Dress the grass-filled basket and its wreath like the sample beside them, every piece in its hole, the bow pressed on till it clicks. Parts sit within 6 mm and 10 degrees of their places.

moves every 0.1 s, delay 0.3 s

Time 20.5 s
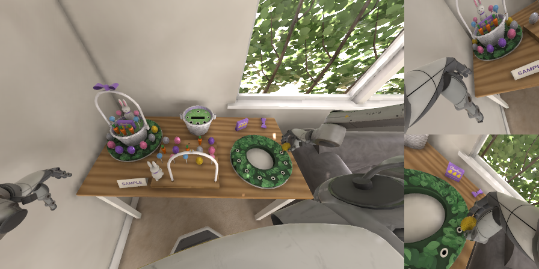C548 R616649365500600500487500599032t514525634i526574635m507573635r489545564e640529294 L363630297500600500530500405104t509510633i525388635m506387635r489387631e365599186 E483549

R500504499500500501500
R501509499
R501512499
R500512499
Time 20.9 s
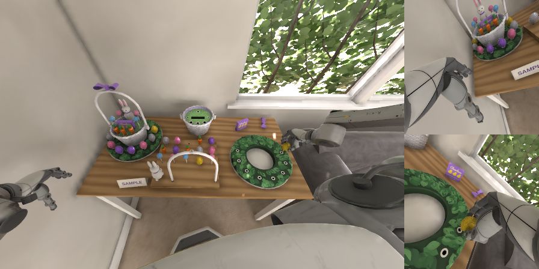C548 R616649365500600500487500599031t514526634i526574636m507573635r489545563e640529294 L363630297500600500530500405104t509510633i525388635m506387635r489387631e365599186 E483549

R500511499
R500510499
R500506499e498505506
Re498499504
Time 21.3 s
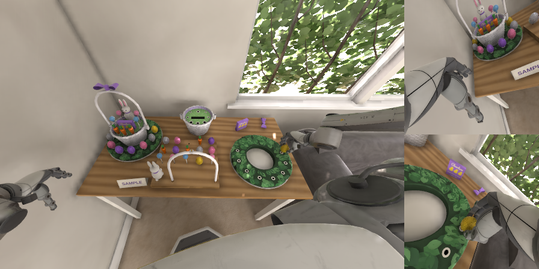C549 R616654365499600500487500599031t514526634i526574636m507573635r489545563e640532296 L363630297500600500530500405104t509510633i525388635m506387635r489387631e365599186 E483549

hold
hold
hold
R500500499t500505499i500497499
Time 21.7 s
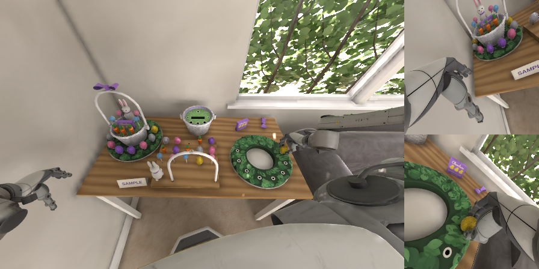C548 R617657365499600500487500599031t514526634i526574636m507573635r489545563e639534297 L363630297500600500530500405104t509510633i525388635m506387635r489387631e365599186 E483549

Rt500502500i500499500m500499500
R499500499t500499500i500501500m500501500
R499499499
R500494499t500499500i500501500m500501500
R500486499t500499500i500501500m500501500
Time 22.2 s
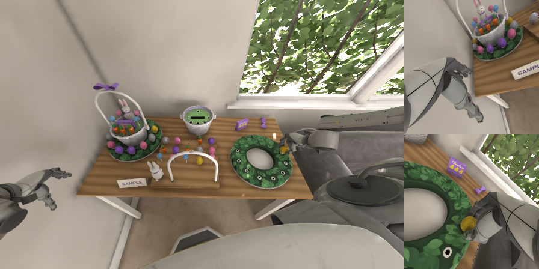C548 R617657365499600500487500599032t514525634i526574636m507573635r489545563e639534297 L363630297500600500530500405104t509510633i525388635m506387635r489387631e365599186 E483549

R500479499500500501500t500497500i500503500m500503500
R496477499t499494500i500507500m500507500r500499502
R480479499500498500500t499492500i500509500m500510500r500498505
R460485498500496500500t499491500i500510500m500511500r500499506
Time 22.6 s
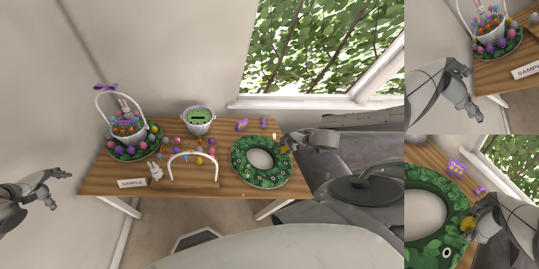C549 R617654365500600500487500599035t514524634i526575636m507574635r489545563e639532297 L363630297500600500530500405104t509510633i525388635m506387635r489387631e365599186 E483549

R444490499500494500500m500508500r500499505
R436493500500491500500r500500503
R434496500500489500500
R434497500500489500500r500500501
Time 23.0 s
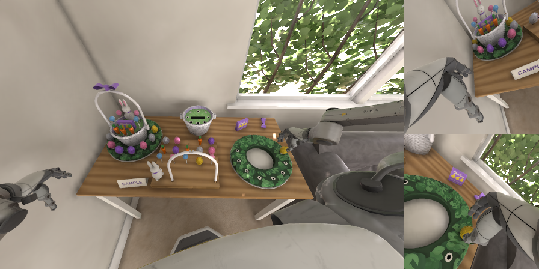C548 R609646365499600500485500599053t513516634i526585636m507584635r489544568e639527296 L363630297500600500530500405104t509510633i525388635m506387635r489387631e365599186 E483549

R434498499500488500500
R434498499500487500500
R434499499500486500500
R433499500500486500500
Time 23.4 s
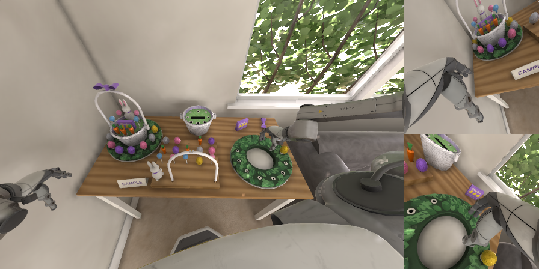C549 R583645365500600500471500596060t512513634i526588636m507589635r489544571e636532303 L363630297500600500530500405104t509510633i525388635m506387635r489387631e365599186 E483549

R434500500501486501500t500501500
R434500500501487501500
R435501499500487500500
R434502499500487500500
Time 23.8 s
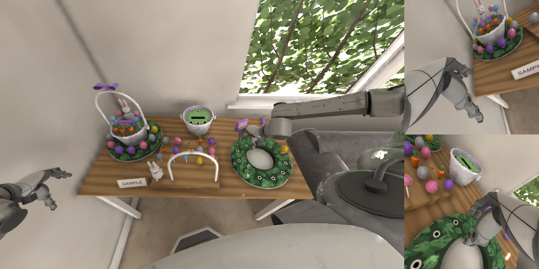C549 R555644365500600499453501588060t512512634i526588636m507589635r489544571e629540315 L363630297500600500530500405104t509510633i525388635m506387635r489387631e366599186 E483549

R434502500501488501500
R435503500501490501500
R441504499500492500500e456516529
R447505499500493500500e457513525
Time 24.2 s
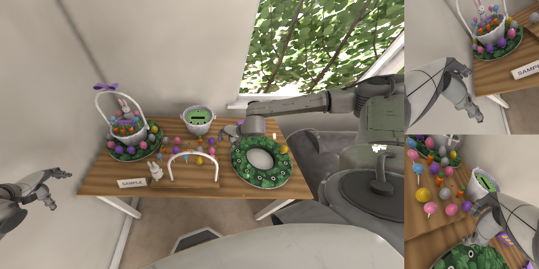C549 R528645365500600500437501578059t512513634i526588636m507589635r489544571e616548330 L363630297500600500530500405104t509510633i525388635m506387635r489387631e366599186 E483549

R459507499501495501500
R471508499
R485505499
R496501499500500500500
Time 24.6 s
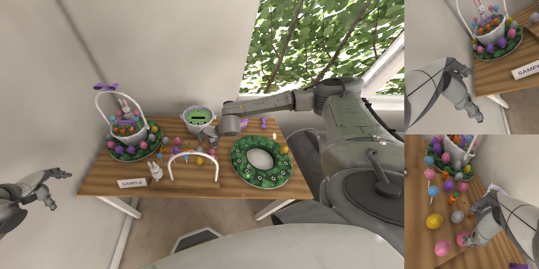C549 R503647365500600500428501570059t512513634i526588636m507589635r489544571e598556341 L363630297500600500530500405104t509510633i525388635m506387635r489387631e366599186 E483549

hold
hold
hold
hold
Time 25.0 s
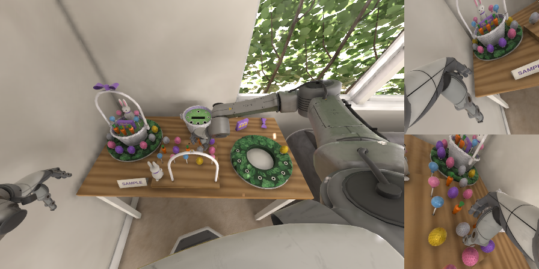C549 R495650365500600500427500568059t512513634i526588636m507589635r489544571e592559344 L363630297500600500530500405104t509510633i525388635m506387635r489387631e366599186 E483549

hold
hold
R503500500
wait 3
R501510499t500503500i500496500m500496500
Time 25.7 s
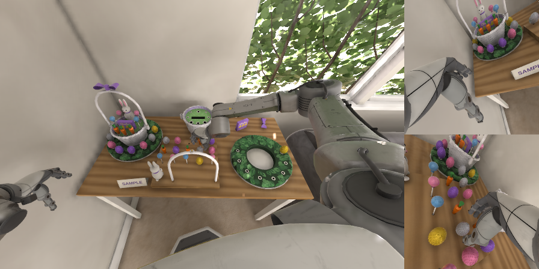C549 R495650365500600500427500568059t512513634i526588636m507589635r489544571e592559344 L363630297500600500530500405104t509510633i525388635m506387635r489387631e366599186 E483549

R502521499t501506500i500493500m500493500
R502524498t502509500i500490500m500490500
R501519499t502510500i500490500m500489500
R501510499t502511500m500493500
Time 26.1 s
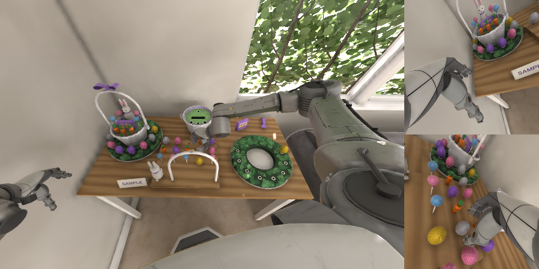C549 R496653366500600500427500568056t513514634i526586636m507587635r489544571e591562344 L363630297500600500530500405104t509510633i525388635m506387635r489387631e366599186 E483549

R501503499t501504500i500494500m500495500
Rt500499500i500498500m500499500
Rt500503499i499495499m500497499r500500499
Rt500506499r500500497
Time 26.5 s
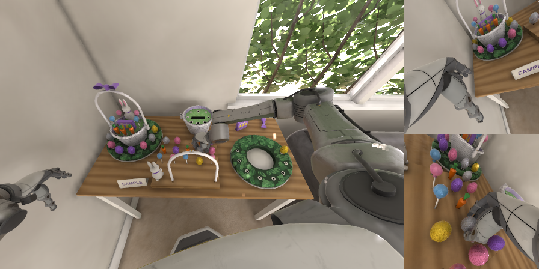C549 R496659365500600500427500568034t514526635i526576636m507575636r489544571e591565343 L363630297500600500530500405104t509510633i525388635m506387635r489387631e366599186 E483549

Rt501508498i499496499m500496499
Ri500496499r500500497
Rt500507499r500500497
R501498499t500506499r500500497
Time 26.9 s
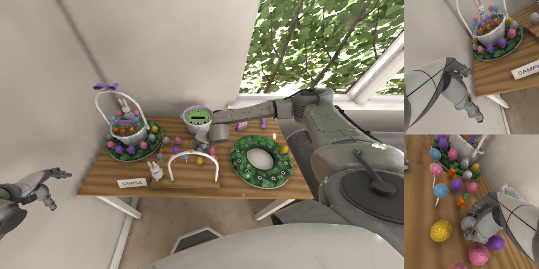C549 R496659365500600500427500568033t514525634i526574636m507574635r489544570e591566343 L363630297500600500530500405104t509510633i525388635m506387635r489387631e366599186 E483549

R501494499t500506499r500501497
R501488499t500505499i499497499m500498499
R501481499r500501500
R502476500t500506499
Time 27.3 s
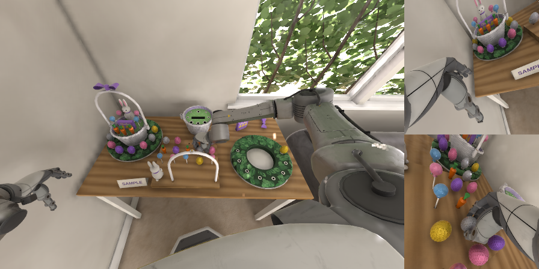C549 R496659365500600500427500568032t514525634i526574636m507573635r489544566e591566343 L363630297500600500530500405104t509510633i525388635m506387635r489387631e366599186 E483549

R509467503500504500500t500506499
R520460505500509500500
R537460508500515500500
R552468509500519500500t500506499
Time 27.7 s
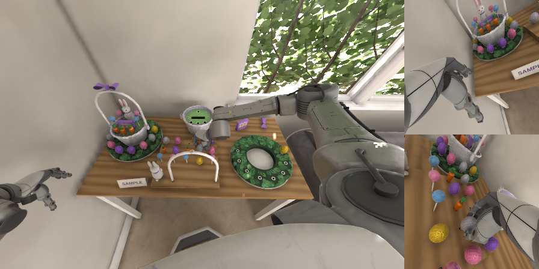C549 R496651366500600500427500568033t514525634i526574635m507573635r489545565e594559343 L363630297500600500530500405104t509510633i525388635m506387635r489387631e366599186 E483549

R562477508500522500500t500507499i500496500
R565485505499525500500t500507499r500500499
R567491503499527500500t500507499
R567495500500529499500t500507499e531485472
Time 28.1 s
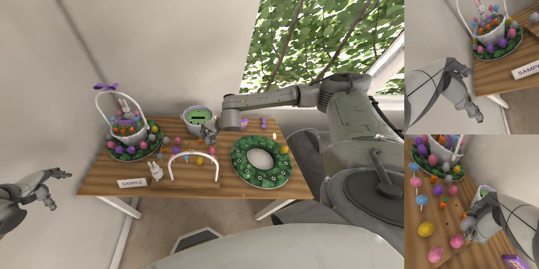C549 R510637369500600501441499581033t514525634i526574635m507573635r489545565e604551339 L363630297500600500530500405104t509510633i525388635m506387635r489387631e366599186 E483549

R567498497500530499500e527486473
R567500493500531499500e525487473
R567503490500532499500e522489474
R567505488500532499500
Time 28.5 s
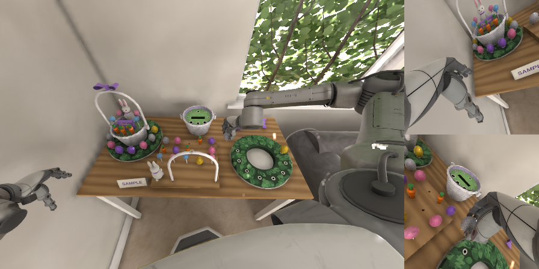C549 R539633370499600500480500598032t514525634i526574636m507573635r489545564e622542324 L363630297500600500530500405104t509510633i525388635m506387635r489387631e366599186 E483549

R565508486500531499500
R565508483500531499500
R564510480499529499500
R563512478499528500500
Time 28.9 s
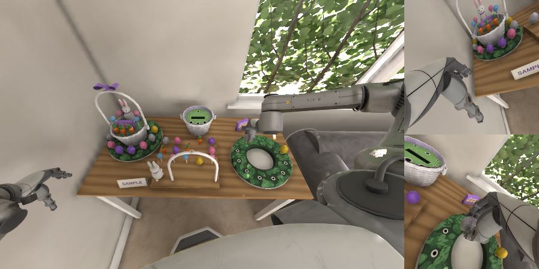C549 R563634367499600500519500598032t514525634i526574636m507573635r489545564e629538315 L363630297500600500530500405104t509510633i525388635m506387635r489387631e366599186 E483549

R561514476500525500500
R558515474500522499500
R551516474500518499500
R542516477500514499500
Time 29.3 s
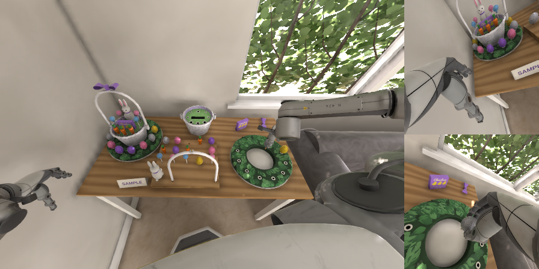C549 R589638360499600500557501582032t514525634i526574636m507573635r489545564e636534305 L363630297500600500530500405104t509510633i525388635m506387635r489387631e366599186 E483549

R529516483500509499500
R519515488499505499500
R508510493
hold
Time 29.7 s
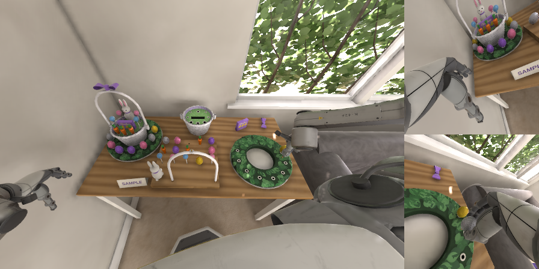C548 R611644350499600501577500564032t514525634i526574636m507573635r489545564e639531298 L363630297500600500530500405104t509510633i525388635m506387635r489387631e365599186 E483549

R500499499
hold
hold
hold
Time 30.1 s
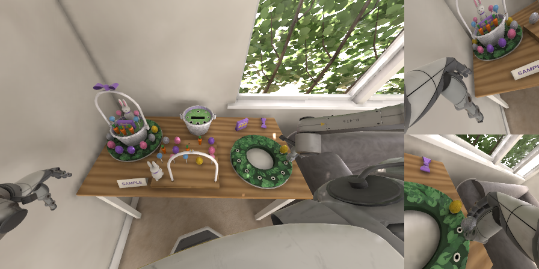C549 R616649347500600500580500561032t514525634i526574636m507573635r489545564e639532297 L363630297500600500530500405104t509510633i525388635m506387635r489387631e365599186 E483549

hold
hold
hold
R499499499
R498499499
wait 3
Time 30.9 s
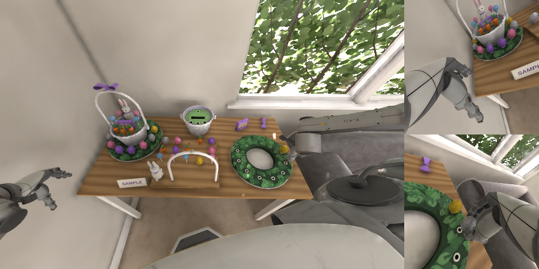C548 R615649347500600500580500561032t514525634i526574636m507573635r489545564e639532297 L363630297500600500530500405104t509510633i525388635m506387635r489387631e365599186 E483549

R502504498501500502500
R503509498502500505500
R503512498502500506500
R502512498501500506500
R500512498501500504500
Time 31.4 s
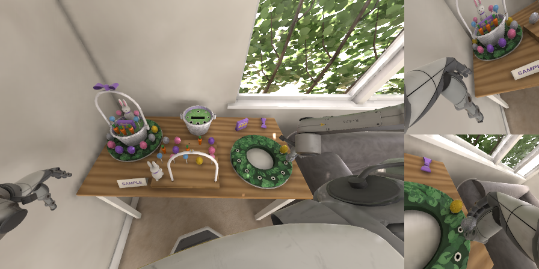C548 R616651347497600501580502561032t514525634i526574636m507573635r489545564e640533297 L363630297500600500530500405104t509510633i525388635m506387635r489387631e366599186 E483549

R500511498
R499507499
R499502499
hold
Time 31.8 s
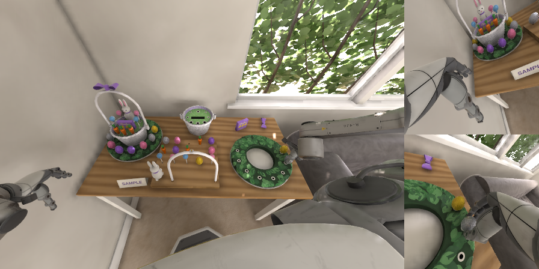C548 R616655347491600502579506561032t514525634i526574636m507574635r489545564e640534297 L363630297500600500530500405104t509510633i525388635m506387635r489387631e365599186 E483549

hold
hold
R500500499t500503499i500497499m500499500
Rt500499500i500499500m500499500
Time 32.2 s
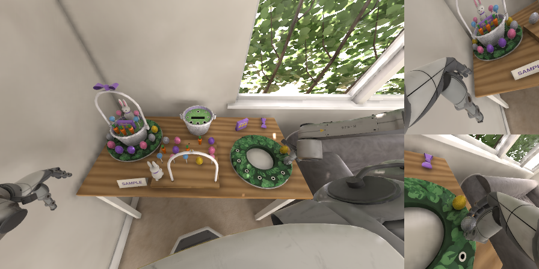C548 R616657347491600502579506561032t514525634i526574636m507574635r489545564e640536298 L363630297500600500530500405104t509510633i525388635m506387635r489387631e365599186 E483549

R500500499i500501500m500501500
R500499499
R500493499t500499500i500502500m500502500
R500486499i500502500m500502500
R500479499t499496500i500505500m500505500
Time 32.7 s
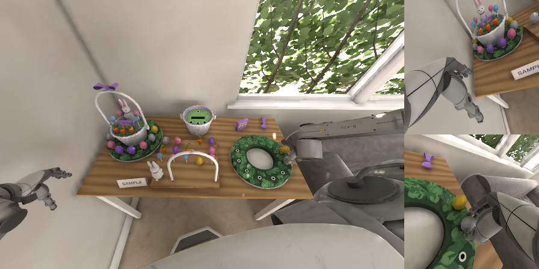C548 R616657347491600502579506561035t514524634i526575636m507574635r489545564e640536298 L363630297500600500530500405104t509510633i525388635m506387635r489387631e365599186 E483549

R497476500t499493499i499509499m500508500r500499504
R483475502500502500500t499491499i499510499m500511500r500499505
R466477505500504500500t499492500i500509500m500509501r500499505
R450483508499505499500t499496500i500505500m500505500r500500503e491515524
